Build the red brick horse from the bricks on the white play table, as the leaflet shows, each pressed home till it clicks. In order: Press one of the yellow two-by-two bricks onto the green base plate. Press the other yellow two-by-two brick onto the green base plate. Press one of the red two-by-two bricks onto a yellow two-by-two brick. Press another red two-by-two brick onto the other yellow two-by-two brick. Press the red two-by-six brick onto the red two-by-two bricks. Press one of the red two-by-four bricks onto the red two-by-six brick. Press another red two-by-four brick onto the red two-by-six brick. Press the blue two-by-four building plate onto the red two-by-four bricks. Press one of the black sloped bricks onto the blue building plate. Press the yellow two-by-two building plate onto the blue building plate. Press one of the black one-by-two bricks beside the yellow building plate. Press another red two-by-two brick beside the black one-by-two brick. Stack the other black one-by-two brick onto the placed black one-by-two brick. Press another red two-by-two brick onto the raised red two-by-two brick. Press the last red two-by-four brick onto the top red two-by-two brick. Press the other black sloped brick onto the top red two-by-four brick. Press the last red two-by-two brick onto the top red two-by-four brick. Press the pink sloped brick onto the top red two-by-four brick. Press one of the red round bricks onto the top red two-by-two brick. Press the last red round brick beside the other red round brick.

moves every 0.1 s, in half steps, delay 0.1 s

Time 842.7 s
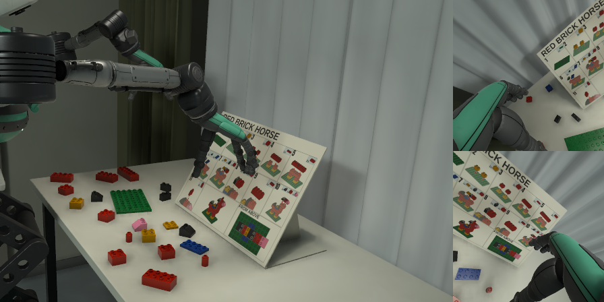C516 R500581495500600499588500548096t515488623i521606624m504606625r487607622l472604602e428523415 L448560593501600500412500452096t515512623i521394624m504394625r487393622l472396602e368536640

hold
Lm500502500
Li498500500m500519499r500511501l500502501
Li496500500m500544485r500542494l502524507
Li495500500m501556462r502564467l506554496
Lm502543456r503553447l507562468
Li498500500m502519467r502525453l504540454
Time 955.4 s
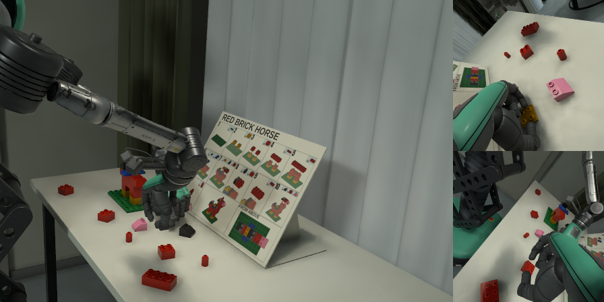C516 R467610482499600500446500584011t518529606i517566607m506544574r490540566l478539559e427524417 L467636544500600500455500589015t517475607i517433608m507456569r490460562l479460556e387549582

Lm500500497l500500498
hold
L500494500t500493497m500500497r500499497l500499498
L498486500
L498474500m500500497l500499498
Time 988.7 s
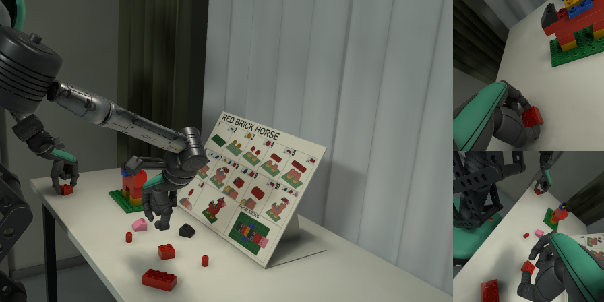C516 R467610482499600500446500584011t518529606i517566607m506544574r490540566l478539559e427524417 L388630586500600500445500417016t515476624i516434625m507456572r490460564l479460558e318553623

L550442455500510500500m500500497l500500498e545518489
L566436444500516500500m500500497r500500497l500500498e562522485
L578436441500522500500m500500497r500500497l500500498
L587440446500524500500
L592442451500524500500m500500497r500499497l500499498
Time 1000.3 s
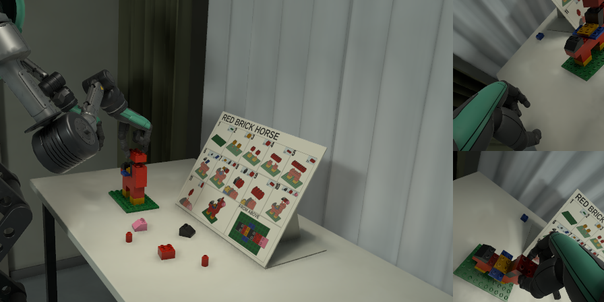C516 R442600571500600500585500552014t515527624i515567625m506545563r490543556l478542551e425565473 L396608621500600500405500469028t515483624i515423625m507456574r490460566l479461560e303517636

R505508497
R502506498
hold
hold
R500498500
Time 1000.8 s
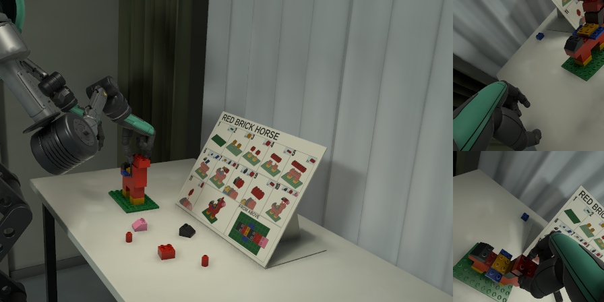C516 R443601571500600501585500553014t515527624i515567625m506545563r490543556l478542551e425565472 L396608621500600500405500469028t515483624i515423625m507456574r490460566l479461560e303517636

R500494500
R500494500500502500500
R498496498500504500500
R498502498
R498506498
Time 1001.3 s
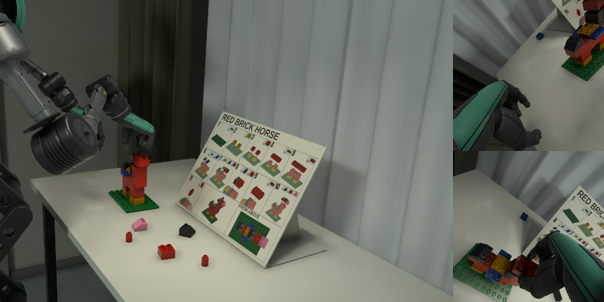C516 R443600571500600500586500551014t515527624i515567625m506545563r490543556l478542551e425565473 L396608621500600500405500469028t515483624i515423625m507456574r490460566l479461560e303517636

R500506500
hold
hold
R500504500t501523493i504476492
R500510500t501524492i504475491
R500518500t501525492
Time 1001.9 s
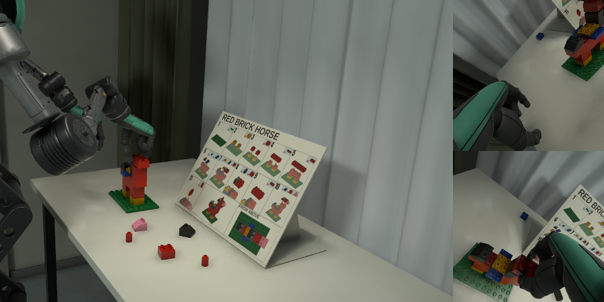C516 R443601571500600500586500551014t515527624i515567625m506545563r490543556l478542551e424565473 L396608621500600500405500469028t515483624i515423625m507456574r490460566l479461560e303517636

R500524500
R500524498
hold
hold
R500510500t501513497i502487497
R500502500t500501500i500500501
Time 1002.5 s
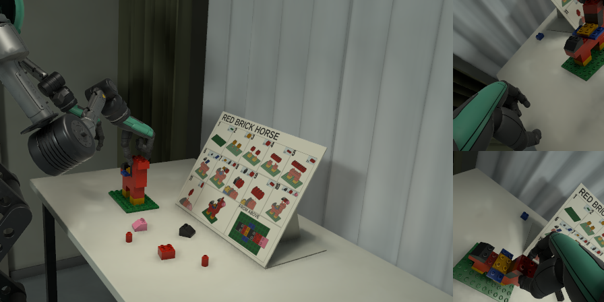C516 R443602571501600501586499551014t514527624i515567625m506545563r490543556l478542551e424566473 L396608621500600500405500469028t515483624i515423625m507456574r490460566l479461560e303517636

R500500500t500499500i500501500
Rt500499500i500501500
Rt500498499i500502499
R500498500t500498500i500502500
R500492500t500492500i500508500m500499504r500498503l500499503e508494500
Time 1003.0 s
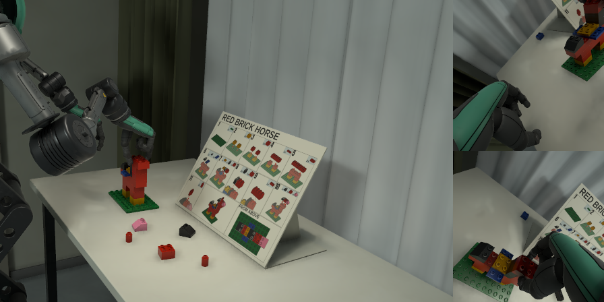C516 R443602571500600500586500551018t514524624i514570625m506545563r490543556l478542551e424566473 L396608621500600500405500469028t515483624i515423625m507456574r490460566l479461560e303517636

R500484500t501493500m500499506r500497504
R502474500t501495500i501505500r500498506l501498506
R503464495m500500506r500500504l500499504
R514450481500494500500m500500506r500500503l500500502
R533446461500486500500r500500502l500500502
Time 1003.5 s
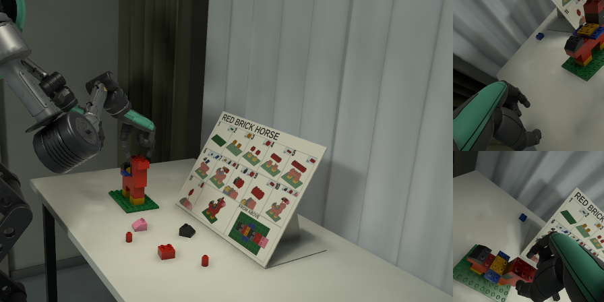C516 R443597571500600500586500551028t515517624i515577625m506544569r490541562l478539556e426564473 L396608621500600500405500469028t515483624i515423625m507456574r490460566l479461560e303516636

R553476440500476500500r500500502
R567518425500468500500t500501500m500500501r500500503l501499503
R570546421500462500500t500506500i500495500r500500502l501500501
R568558423500462500500t500501500i500499500l501500501e511452402
R565564426500462500500r500500501
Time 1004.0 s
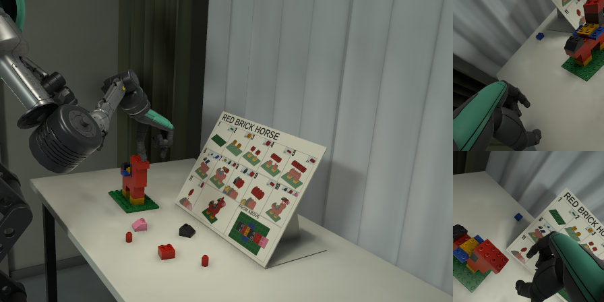C516 R459597553500600500569500573024t515519624i515574625m506544574r490541565l479539559e432554448 L397608621500600500405500469028t515483624i515423625m507456574r490460566l479461560e303517636

R563568428500462502500l500500501
R562570432500464502500
R560570435502466500500
R550566445502474500500
R538558458502484500500
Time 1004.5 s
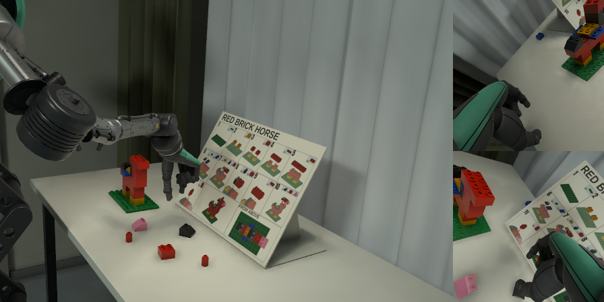C516 R476616534500600500541500591026t515518624i515575625m506544574r490541566l479539560e433545437 L396608621500600500405500469028t515483624i515423625m507456574r490460566l479461560e303517636

R522546475500492498500
R510532488500496498500
R501516496
hold
hold
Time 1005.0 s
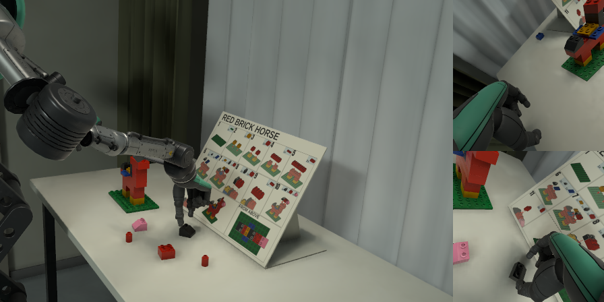C516 R480625529500600500536500593026t515518624i515575625m506544574r490541566l479539560e433546438 L396608621500600500405500469028t515483624i515423625m507456574r490460566l479461560e303517636

hold
R498516500
R496530499t500502500i499498500
R496534499t500504500i499496500
R500528500i500496500
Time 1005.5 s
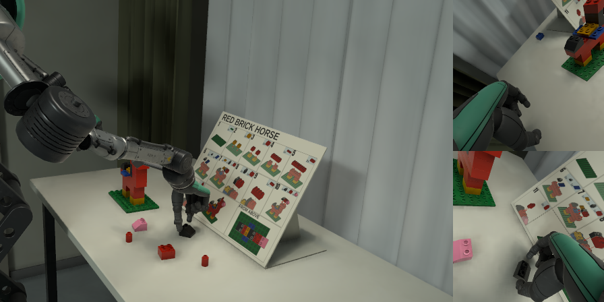C516 R479629529500600500536500593025t515519624i515575625m506544574r490541566l479539560e432548439 L396608621500600500405500469028t515483624i515423625m507456574r490460566l479461560e303517636

R500518500t500504500i500495500
Rt500503500i500495500
R500502500t500503500i500495500
Rt500503500i500495500
Rt500500501i500495500
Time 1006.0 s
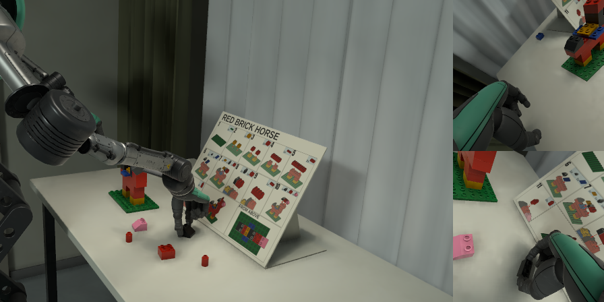C516 R479632529500600500536500593017t515524624i515568626m507544574r490541566l479539560e432549441 L396608621500600500405500469028t515483624i515423625m507456574r490460566l479461560e303517636

Rt501504500i501495499r500500499l500500499
R500496500t501510498i502490497m500500497r500500497l500500497
R496484503t501516496i502486496l501500497
R494466509500496500500m500500497r500500497
R484448522500482500500t501517496i502485496m500500497r500500497l501501498
R474438534500464500500t501516496m500500497l501500498
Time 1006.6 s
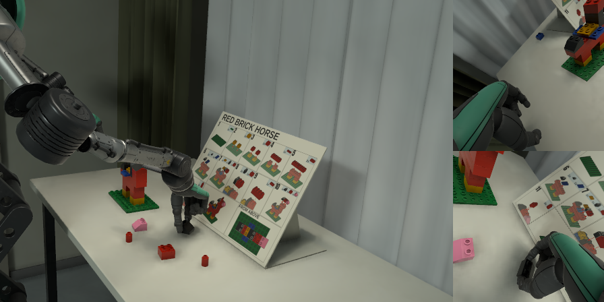C516 R478627530500600500534500594015t515525624i515566625m507544571r490540563l479539557e433547440 L396608621500600500405500469028t515483624i515423625m507456574r490460566l479461560e303517636

R473444536500448500500m500500497r500500497l500500498
R478452533500440502500m500500497r500500497l500500498
R478458533500436502500
R478460533500436500500m500500497r500501497l500501498
R478462531500436500500
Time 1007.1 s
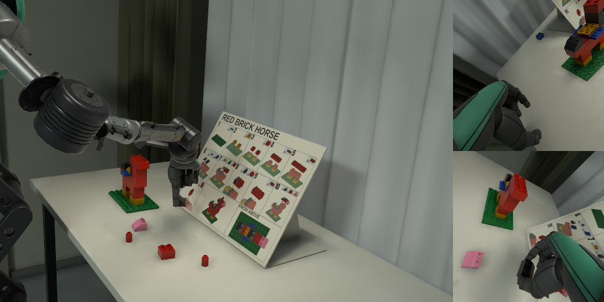C516 R472615538500600500489500599015t515525624i516566625m507544567r490540559l479540554e438545445 L396608621500600500405500469028t515483624i515423625m507456574r490460566l479461560e303517636

R478462531500436500500m500500497r500501498l500501498
R476464531500436502500
R476464531500438500500
R478464533500438500500t502516496m500501499r499501499l500501499e524484569
R478464533500436500500
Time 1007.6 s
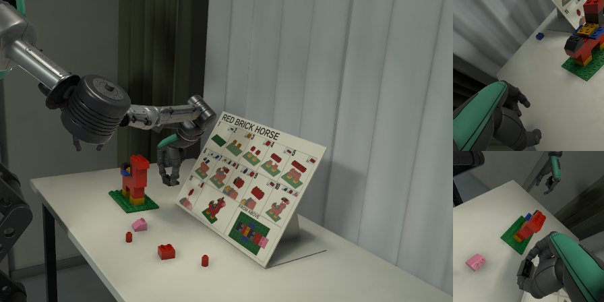C516 R466604548500600500431500573015t515525624i516566625m507544563r490541557l478541552e445543464 L396608621500600500405500469028t515483624i515423625m507456574r490460566l479461560e303517636

R476466533498436500500
R474466534498438500500
R476466531500438500500
R476466531500438500500
R474468534500436498500
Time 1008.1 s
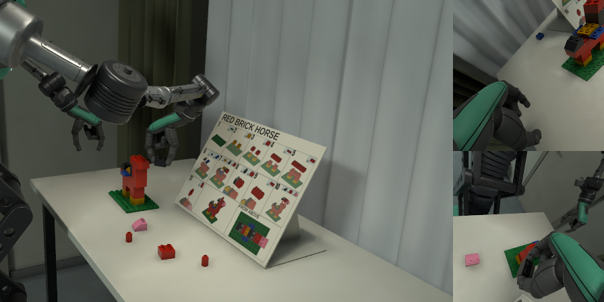C516 R459595557499600500402499522015t515525624i516566625m507545563r490542556l478542551e448538484 L396608621500600500405500469028t515483624i515423625m507456574r490460566l479461560e303517636

R473470536500436498500e494466581
R469472537500438500500e495454578
R467476537498440500500e491448575
R461486539498448500500e482464571
R457496539500458500500e473484560
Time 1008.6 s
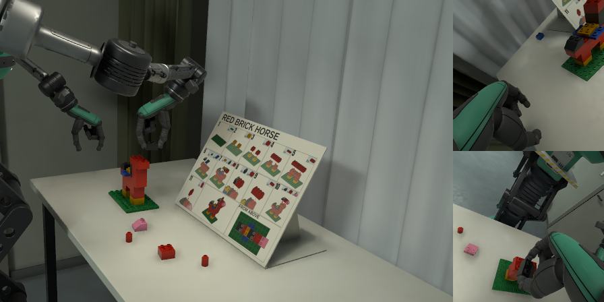C516 R451588567500600499407500464015t515525624i516566625m507545563r490542556l478542551e445528505 L396608621500600500405500469028t515483624i515423625m507456574r490460566l479461560e303517636

R463508528500476500500e477498539
R475516515500492500500
R489514504500498500500
hold
hold
